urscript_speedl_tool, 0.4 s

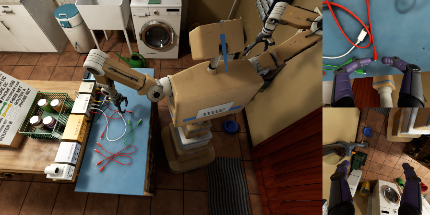R 594 811 850, 0 100 0, -97 0 -24, 126, tips 0 -74 146, 0 74 147. L -283 1033 559, 24 97 -5, 19 0 98, 21, tips 0 20 130, 0 -19 131. Base. Camera 1077, -3 88 48, 100 3 0

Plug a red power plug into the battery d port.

speedl(in_tool([0.000, 0.000, 0.000, 0.00, 0.00, 0.00]), a=5) # right
rq_move(0) # right
set_thumb([0.000, 0.000, 0.000]) # right
set_index([0.000, 0.000, 0.000]) # right
speedl(in_tool([-0.024, -0.008, 0.117, 0.00, 0.00, -0.02]), a=5) # left
rq_move(213) # left
set_thumb([0.000, 0.000, 0.000]) # left
set_index([0.000, 0.000, 0.000]) # left
set_base([0.000, 0.000, 0.000])
